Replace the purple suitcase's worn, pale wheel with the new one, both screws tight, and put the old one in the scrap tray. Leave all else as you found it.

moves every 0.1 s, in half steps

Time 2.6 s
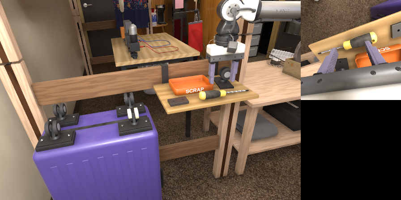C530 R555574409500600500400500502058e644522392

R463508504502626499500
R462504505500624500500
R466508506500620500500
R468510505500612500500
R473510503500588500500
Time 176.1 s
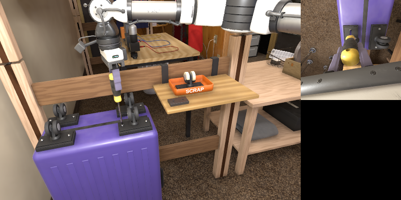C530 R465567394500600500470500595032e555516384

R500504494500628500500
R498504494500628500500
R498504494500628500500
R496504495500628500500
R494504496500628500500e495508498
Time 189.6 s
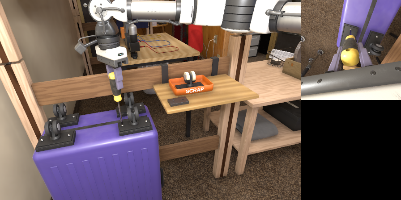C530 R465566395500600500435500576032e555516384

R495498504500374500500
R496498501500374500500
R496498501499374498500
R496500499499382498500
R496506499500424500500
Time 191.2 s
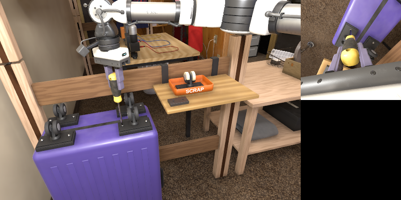C530 R465567395500600500425500566032e555517384

R503504497500628500500
R502504495502628499500
R501504496500628500500
R500504494502626499500
R498504494500626500500
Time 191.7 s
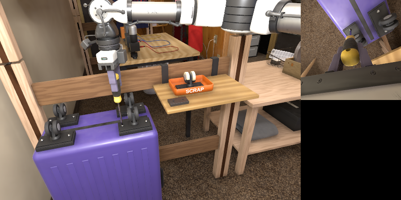C530 R465567393500600500525500597032e555516384

R498504494502628499500e497506499
R497504497500628500500
R497504497500628500500
R495504498500628500500
R495504498502626499500
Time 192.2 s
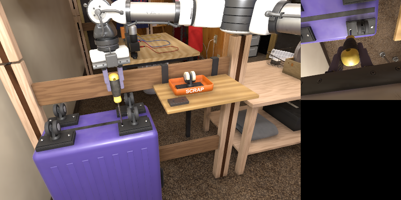C530 R464567393500600500598500521032e554517384

R494504500502626499500
R494504502500626500500
R495504504500628500500
R497504503502628499500e497508497
R497504503502628499500
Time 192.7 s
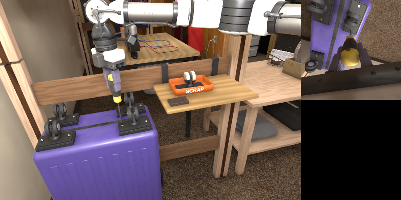C530 R463567393500600500563500422032e553517383

R498504505502618499500
R499500504500578500500
R501496502500524500500
R501494497500458500500
R501492496500406500500
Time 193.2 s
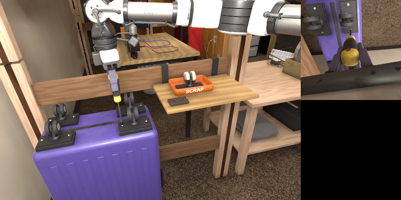C530 R463567393500600500543500410032e553517383

R502494495500380500500
R504498499500376500500
R506500498498376501500
R506500498498374501500
R506500498500374500500
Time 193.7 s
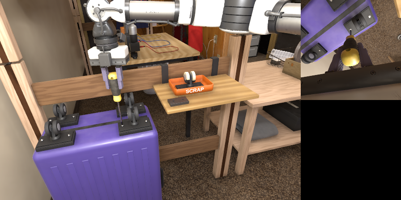C530 R464566393500600500600500497032e554516384

R504500501500374500500
R505498502500376500500
R505498502498376501500
R503498503498374501500
R501500504500374500500
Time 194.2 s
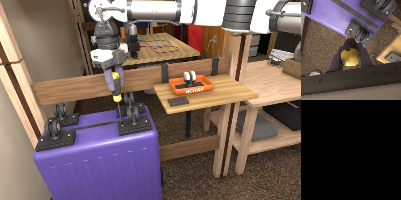C530 R465566393500600500548500587032e555516384

R502500506500374500500
R502500506500374500500
R500498506500374500500e496506499
R498498505500374500500
R497500503497374499500
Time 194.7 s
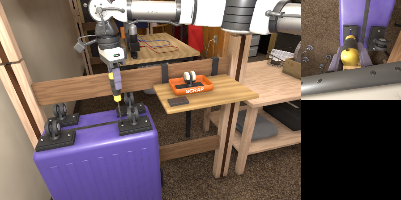C530 R465566394500600500453500588032e555517384

R498500505497374499500
R497500503500374500500
R494500502500374500500
R494500500498376501500
R494500500498384501500
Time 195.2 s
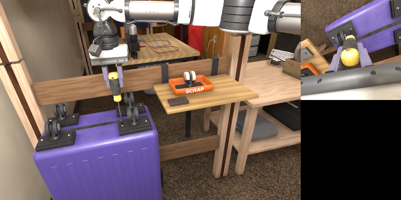C530 R464567395500600500401500488032e554516383

R497506499500424500500
R499510498500468500500
hold
R500504500
R500504500500500500500
hold
R500504500500508500500
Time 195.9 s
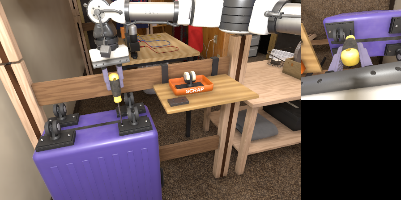C530 R464567395500600500406500465032e553516383

R503504501500550500500
R504504501500586500500
R503504501500572500500
hold
R500504500500508500500
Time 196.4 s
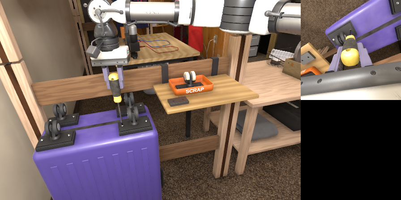C530 R464567395500600500400500507032e554516384

hold
hold
R502504499500544500500
R504504499500580500500
R502504499500566500500
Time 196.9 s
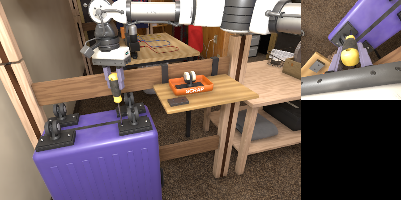C530 R465567395500600500408500540032e554516384

R500504500500528500500
R500504500
hold
R500504500500508500500
R502504499500544500500
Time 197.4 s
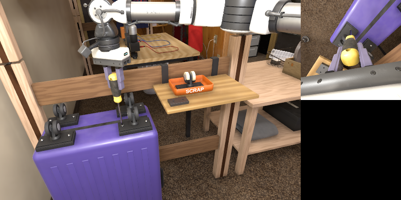C530 R465567395500600500412500548032e555516384

R504504499500576500500e503510503
R502504499500562500500
R502504499500528500500
R500504500
hold
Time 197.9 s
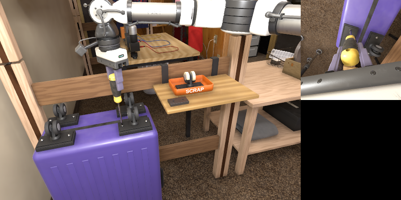C530 R465567394500600501433499575032e555517384

R500504500499508498500
R502504499500544500500
R503504497500576500500
R502504499500564500500
hold
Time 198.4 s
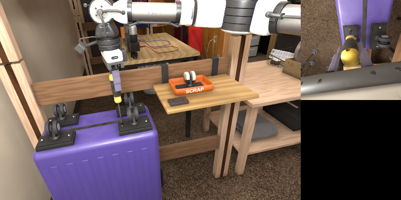C530 R465568394500600500466500594032e555517384

hold
hold
R501504497500544500500
R501504497500580500500
R501504497500566500500
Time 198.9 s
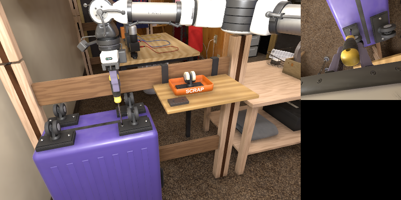C530 R465568394500600500499500600032e555517384

R500504500500528500500
hold
hold
R499504498500544500500
R499504496500580500500
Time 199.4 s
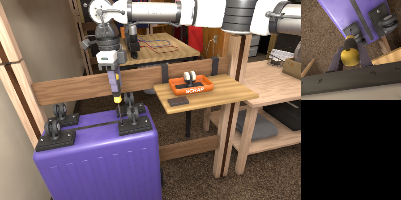C530 R465568394500600500513500599032e555517384

R499504498500566500500
R499504498500530500500
R500504500
hold
R500504500498504501500
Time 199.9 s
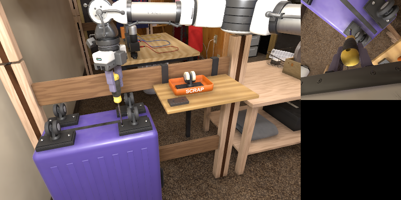C530 R465568393500600500541500591032e555517384

R500504500500518500500
R500504500500530500500
R500504500500526500500
R500504500
hold
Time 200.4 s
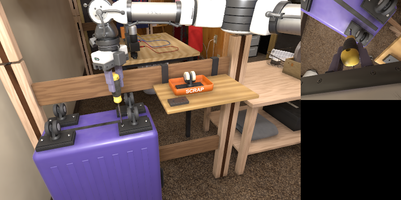C530 R465568393500600500553500585032e555517384

hold
R500504500500518500500
R500504500500532500500
R500504500500528500500
hold
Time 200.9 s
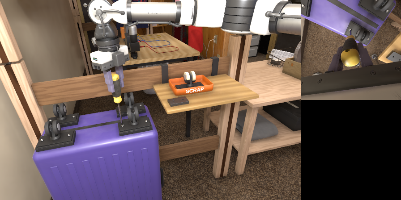C530 R465568393500600501561499579033e555517384

hold
R501504502497498499507
R501498502497486499500
R499466503497486499500
R499428503499492496500
